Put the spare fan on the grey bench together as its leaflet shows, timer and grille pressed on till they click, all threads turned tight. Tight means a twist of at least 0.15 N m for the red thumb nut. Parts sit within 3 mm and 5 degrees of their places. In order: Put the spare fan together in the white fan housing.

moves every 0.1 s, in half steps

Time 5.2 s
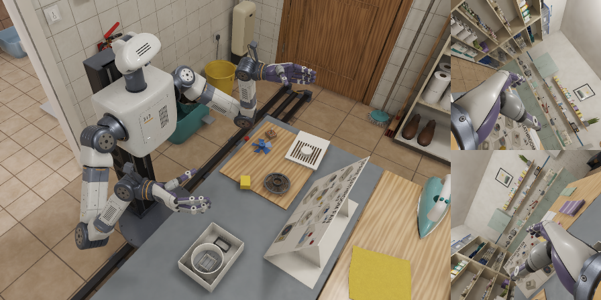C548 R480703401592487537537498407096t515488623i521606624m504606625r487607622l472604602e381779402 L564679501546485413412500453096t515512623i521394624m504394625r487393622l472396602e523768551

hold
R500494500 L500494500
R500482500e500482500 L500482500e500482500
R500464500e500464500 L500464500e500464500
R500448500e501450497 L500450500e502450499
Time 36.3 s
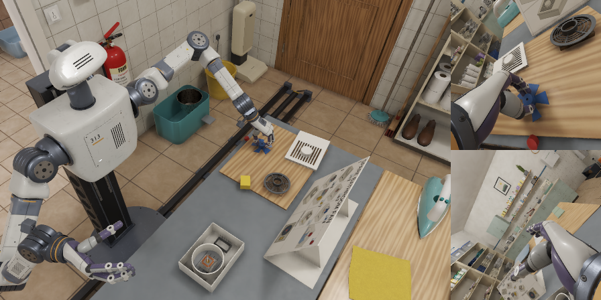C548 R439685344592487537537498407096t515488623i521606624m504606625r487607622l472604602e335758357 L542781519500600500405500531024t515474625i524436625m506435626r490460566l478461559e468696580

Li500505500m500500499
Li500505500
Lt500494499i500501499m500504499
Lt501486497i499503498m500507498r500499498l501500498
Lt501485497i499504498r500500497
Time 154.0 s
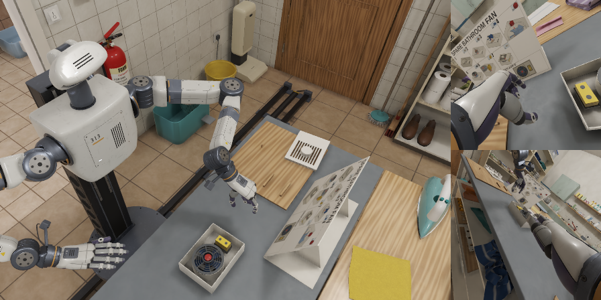C548 R400766371538592506591461514029t555604574i527643597m505653602r483642601l460623585e294682362 L518764424505599487408509539044t515494624i515413625m506457574r490460566l479461559e504711520

L549498569477488508500
L547498568477490508500
L548500570479490507500
L549500572479490507500
L548500570479490507500
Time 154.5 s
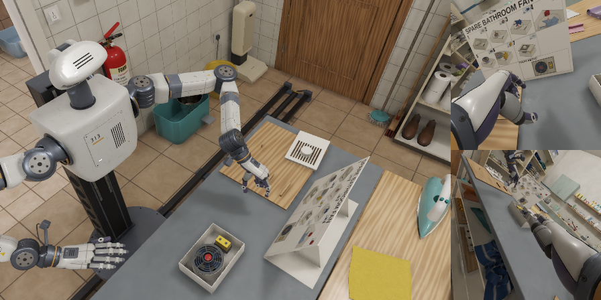C548 R400766371538592506591461514029t555604574i527643597m505653602r483642601l460623585e294682362 L530763441501595469405510528044t515494624i515413625m506457574r490460566l479461559e498712543

L548500570477490508500
L546500566479490507500
L546500566480490506500
L545500565480490506500
L544500563481490507500
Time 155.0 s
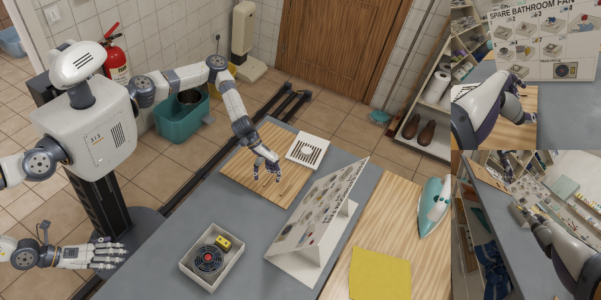C548 R400766371538592506591461514029t555604574i527643597m505653602r483642601l460623585e294682362 L542763457499588452402509518044t515494624i515413625m506457574r490460566l479461559e489711560

L543500561483492507500
L540502560484492504500
L540502560484492504500
L539500558485492506500
L538500555487492505500
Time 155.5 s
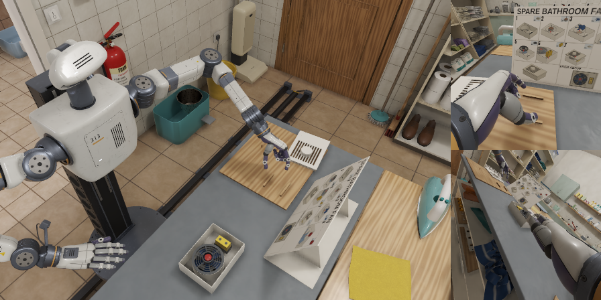C548 R400766371538592506591461514029t555604574i527643597m505653602r483642601l460623585e294682362 L552763471498580440401506510044t515494624i515413625m506457574r490460566l479461559e482708568

L536502551487494505500
L538502555487494505500
Rr500499500 L544502563487492505500
Rr500503496 L550504571487492505500
L553504576487492505500
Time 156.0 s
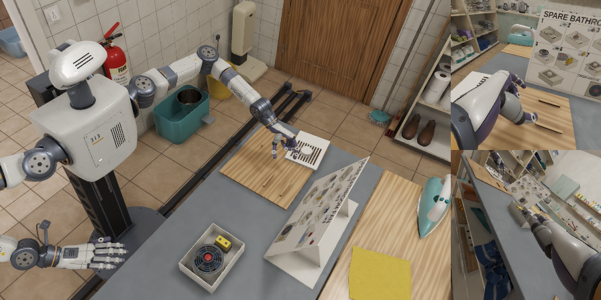C548 R400766371538592506591461514029t555604574i527643597m505653602r483641603l460623585e294682362 L563763486499573431400502504044t515494624i515413625m506457574r490460566l479461559e479707572

L557502579487492505500
L559502582490494503500
L559504582492496502500
L554504578496496502500
L549504569
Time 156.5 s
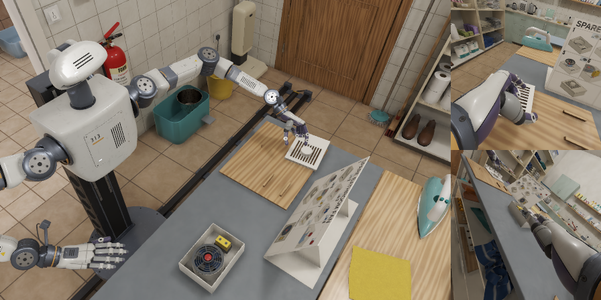C548 R400766371538592506591461514029t555604574i527643597m505653602r483642601l460623585e294682362 L577764506501568426400500499044t515494624i515413625m506457574r490460566l479461559e479709571

L548506565503500501500
L548506565504500500500
L548506565504500500500
L547506564504500500500
L539506554504500500500
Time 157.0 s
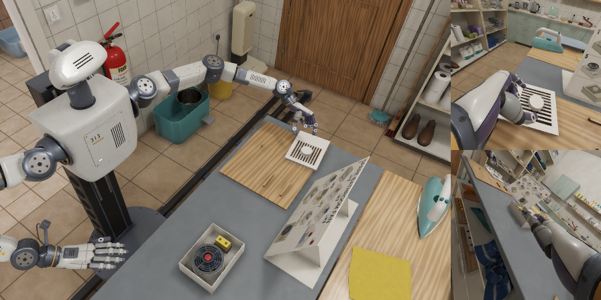C548 R400766371538592506591461514029t555604574i527643597m505653602r483642601l460623585e294682362 L589765523500570428400500500044t515494624i515413625m506457574r490460566l479461559e484714565

L529502539
L516500521
L505500509502498499500
L501500502
hold
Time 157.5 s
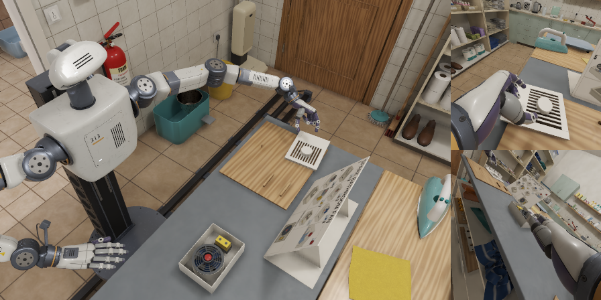C548 R400766371538592506591461514029t555604574i527643597m505653602r483642601l460623585e294682362 L592765527501571430400500499044t515494624i515413625m506457574r490460566l479461559e487716561

hold
hold
hold
L498520470
Rr500499500 L494542440
Rr499503496 L494556427
